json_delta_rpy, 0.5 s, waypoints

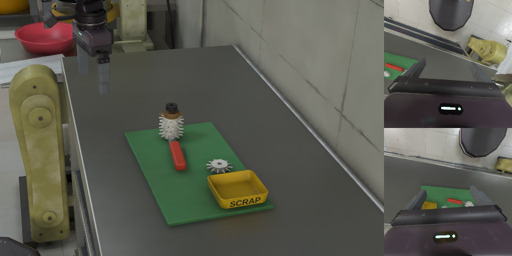R 292 -432 298, 0 0 -100, 0 100 0, 110. L 309 -6 307, 0 0 -100, 0 100 0, 110. Base. Camera -168 -1658 872, 44 76 -47, 87 -49 3

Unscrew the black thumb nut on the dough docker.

{"right": {"position": {"x": -1.2, "y": -2.7, "z": -0.7}, "rotation": {"roll": 0.2, "pitch": 0.0, "yaw": 0.0}}, "left": {"position": {"x": -1.5, "y": -2.5, "z": 0.5}, "rotation": {"roll": 0.2, "pitch": 0.0, "yaw": 0.0}}, "base": {"forward": 52.3, "left": -115.6, "turn_left": -10.9}}
